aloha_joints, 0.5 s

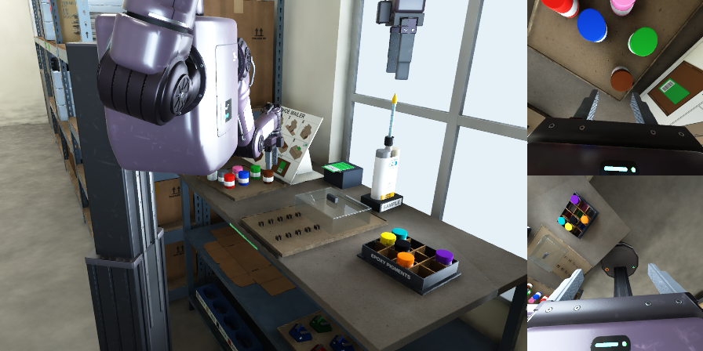R joints 164 -4 -137 89 -30 74 -166, 442 28 541, 0 0 -100, 0 -100 0, 110. L joints 3 30 82 67 11 -97 72, 116 751 97, 1 -1 -100, 23 97 0, 56. Torso joints 814. Base. Camera 325 -746 608, -15 93 -35, 99 16 1
[0.051, 0.519, 1.436, 1.171, 0.200, -1.697, 1.253, 0.51, 2.863, -0.077, -2.393, 1.551, -0.515, 1.299, -2.900, 1.00, 0.814, 0.000, 0.000, 0.000]

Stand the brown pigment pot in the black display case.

[0.044, 0.575, 1.466, 1.076, 0.202, -1.654, 1.251, 0.51, 2.863, -0.077, -2.394, 1.551, -0.515, 1.300, -2.900, 1.00, 0.814, 0.000, 0.000, -0.001]
